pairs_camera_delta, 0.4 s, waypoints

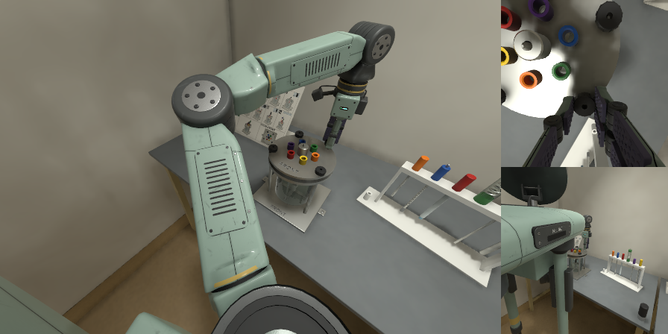R 241 -81 558, 0 71 70, 41 -64 65, 25. Base. Head 22 45. Camera 1352, 0 -71 -70

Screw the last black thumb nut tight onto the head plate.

position x=+0 y=+6 z=+6 grip=-9
